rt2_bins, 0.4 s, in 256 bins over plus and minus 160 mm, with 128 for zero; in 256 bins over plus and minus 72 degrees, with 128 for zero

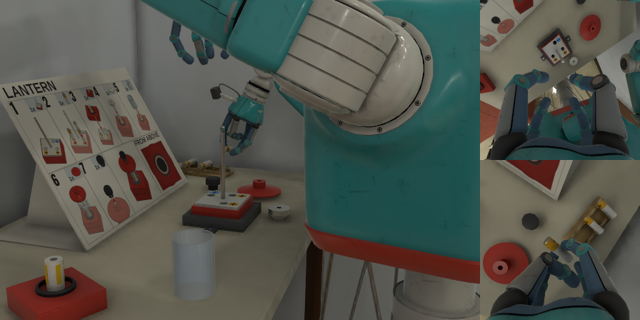R 560 -237 81, 33 26 -91, 14 -96 -23, 6, tips 0 23 85, 11 0 125, 0 43 123, -10 0 124. L 425 7 309, -9 -16 -98, 48 -87 9, 45, tips 0 28 123, 30 0 124, 0 -30 124, -30 0 124. Base. Camera -192 752 357, 57 -78 -24, -81 -59 0

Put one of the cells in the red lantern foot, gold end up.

0 66 162 141 169 131 123 243 128 128 128 128 128 128 128 128 128 128 128 128 105 103 103 121 146 176 201 128 126 127 125 128 127 128 131 127 131 128 127 128 128 128
